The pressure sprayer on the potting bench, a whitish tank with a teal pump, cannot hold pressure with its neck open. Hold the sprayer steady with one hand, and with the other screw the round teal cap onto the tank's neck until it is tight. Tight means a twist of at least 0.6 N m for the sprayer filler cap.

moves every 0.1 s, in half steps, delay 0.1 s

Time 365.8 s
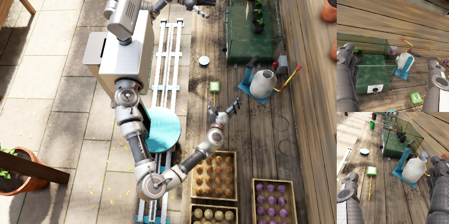C566 R531776379529527592592464482126t500425645i523574647m500574647r477574647e449742276 L523752515592515463466481408126t500576645i523426647m500426647r477426647e412802546

hold
B500503495
B500511483
B500523467
B499533452
B498541441
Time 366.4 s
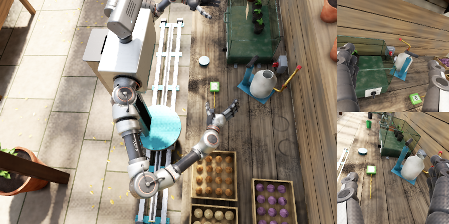C566 R528776376535527590590464475126t500425645i523574647m500574647r477574647e442742279 L529752512589515457459482410126t500576645i523426647m500426647r477426647e418802551

B496545435
B493546433
B492543435
B491538442
B491529454
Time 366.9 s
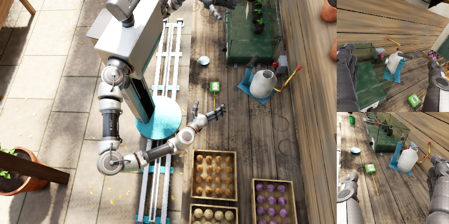C566 R512775375556528578581464454126t500425645i523574647m500574647r477574647e405742300 L546752506576515436439481423126t500576645i523426647m500426647r477426647e448802569

B493520469
B496509485
hold
hold
hold
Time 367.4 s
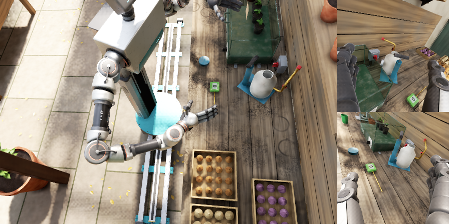C566 R505775375562527573577464448126t500425645i523574647m500574647r477574647e389742311 L550752503570515430433481428126t500576645i523426647m500426647r477426647e459802575

hold
hold
hold
hold
hold
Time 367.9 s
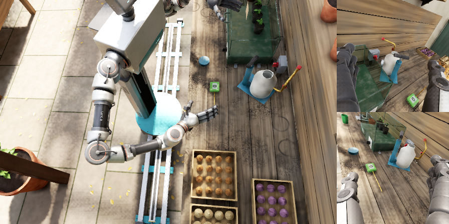C566 R505775375562528573577464448126t500425645i523574647m500574647r477574647e390742311 L550752503570515430433481428126t500576645i523426647m500426647r477426647e459802575

R510510511491500492500t500504500i500496500m500496500r500496500 L494498483491506510500t500496500i500504500m500504500r500504500
R520518529481498481500t500509500i500491500m500491500r500491500 L485498469482514521500t500490500i500510500m500510500r500510500
R530528545469498470500t500511500i500489500m500489500r500489500 L477502457474520534500t500488500i500512500m500512500r500512500
R538536555460498463500t500510499i500489499m500489499r500489499 L469508445469524546500t500490500i500511500m500511500r500511500
R540540562452496459500t500508499i500489499m500489499r500489499 L462518437471524558500t500493500i500504500m500504500r500504500
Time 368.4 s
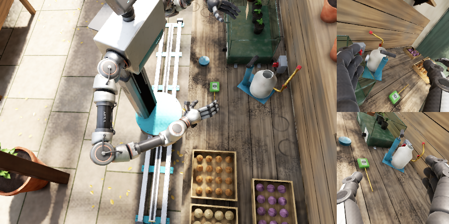C566 R511781382566529569570443457111t500434646i523563647m500563647r477563647e394746312 L546753495559516421432457441111t500565645i523437647m500437647r477437647e463803574

R539540567447494457500t500507500i500489500m500489500r500489500 L457528436476522565500t500498500i500499500m500499500r500499500
R538538568445494455500t500506500i500488500m500488500r500488500 L457540443484516571500t500496502i500504501m500504501r500504501
R534534564443494456500t500507500i500487500m500487500r500487500 L459554448493512574500t500503500i500502500m500502500r500502500
R532530563442492458500t500508500i500488500m500488500r500488500 L460568457504506575500t500498499
R531528561440492461500t500509499i500495500m500495500r500495500 L461578467513498576500t500488500i500505500m500505500r500505500
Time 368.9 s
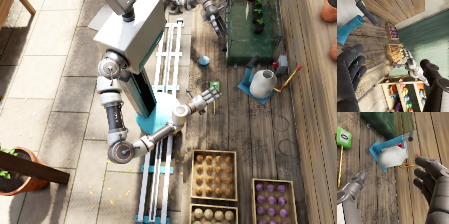C566 R521791400575532557539408501083t500444645i523545646m500545646r477545646e411756315 L534764479531531410468414459103t500562646i523442647m500442647r477442647e471801575

R532526559439492464500t500509499i500495500m500495500r500495500 L463586479522492573500t500499499i500500499m500500499r500500499
R534526556440492465500t500510500i500495500m500495500r500495500e619448527 L466592488531486566500t500495500i500503500m500503500r500503500
R533524554439490468500t500511500i500496500m500496500r500496500 L468596500539480561500t500504499i500498500m500498500r500498500
R537522553437490469500t500502500 L472596511544474555500e547480503
R541522554435488471500t500513499i500492499m500492499r500492499e602476558 L474592524548468549500t500503499e543486496
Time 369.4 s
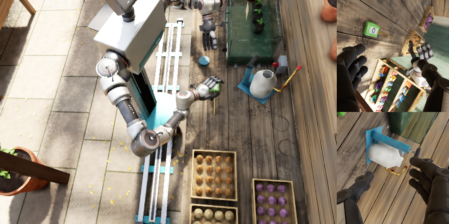C566 R530798416583534545504417556063t500457645i523538647m500538647r477538647e441746322 L524790475511567426529427438097t500558646i523443647m500443647r477443647e481795580

R544522555436486473500t500504500i500499500m500499500r500499500e581504559 L477588533551464544500e547490488
R550522553437486475500t500510499i500496500m500496500r500496500e569518561 L480580541555460536500e549492483
R555520551437486475500t500499500i500503500m500503500r500503500e563518563 L482570542555458530500e562476490
R558516548442484477500e559506562 L486556539550458523500e575458498
R557516544452486482500i500503500m500503500r500503500e551504559 L489546535546458516500e573460492
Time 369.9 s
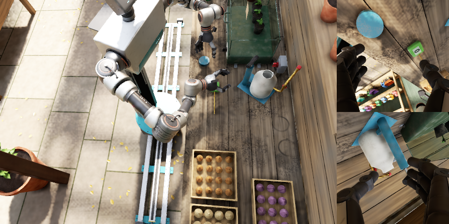C566 R544804430586537535478466591053t500464644i523535646m500535646r477535646e463746338 L518813486502595468572477435100t500560645i523442647m500442647r477442647e494791578

R552512535461488486500e542500549 L493534530537462511500e560472484
R544508525469490489500e530500538 L494524521529470505500e548478480
R533506516478492492500e517504526 L496516512522476503500e537486483
R523504511486494496500e510506516 L496512508515482501500e527490485
R513502506 L497506503509492501500e515494493
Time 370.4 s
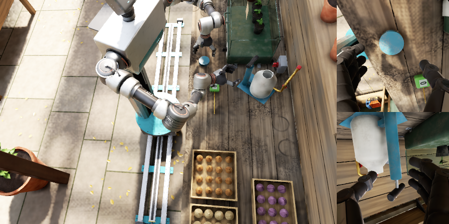C566 R557807437587537532466498594058t500461645i523537646m500537646r477537646e474747351 L516821493500600498590499457100t500560645i523442647m500442647r477442647e509783575

hold
hold
hold
R515504508499500498500 L500520500t500495500i500501499m500501499r500501499e503490509
R535510516 L501542502t500493500i500504499m500504499r500504499e501484516
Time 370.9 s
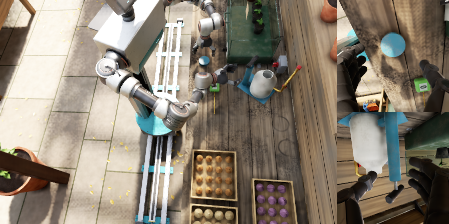C566 R558807438587537532465500594058t500461645i523537646m500537646r477537646e474747352 L516821493500600500591500458100t500560645i523442647m500442647r477442647e511782574

R552514523 L504560505t500494500i500504500m500504500r500504500e491494516
R561512526 L502570506t500497500i500505500m500505500r500505500
R557510525 L499566503
R549504521 L498556501497500499500t500501500i500501500m500501500r500501500
R537502515 L498542501t500494501i500504501m500504501r500504501
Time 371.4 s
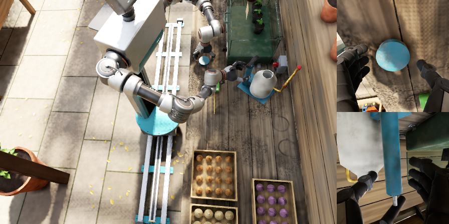C566 R573810445587537532465500594058t500461645i523537646m500537646r477537646e479751362 L516838494500600500591501458088t500554645i523448646m500448646r477448646e508782576

R526500508 L500530500t500499500i500501500m500501500r500501500
R514500504 L500516500t500495500i500504500m500504500r500504500
R504500501 Lt500501500i500499500m500499500r500499500
hold
hold
Rt500505500i500495500m500495500r500495500 Lt500495500i500506500m500506500r500506500
